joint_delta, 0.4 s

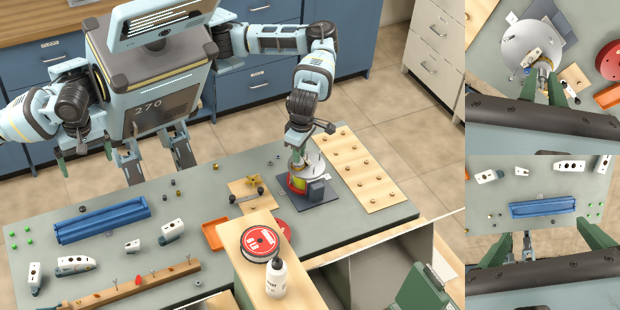R joints 145 66 -83 116 -63 115 -123, 374 -333 288, 0 -1 -100, -1 -100 1, 110. L joints 132 46 -101 99 -79 90 -101, 520 249 139, 0 0 -100, 46 -89 0, 19. Torso joints 412. Base. Camera 1527 -538 1424, -61 34 -71, 50 86 -2

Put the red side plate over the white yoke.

R496502498502498497499500 L529492501486525521549511 T502 B500500500
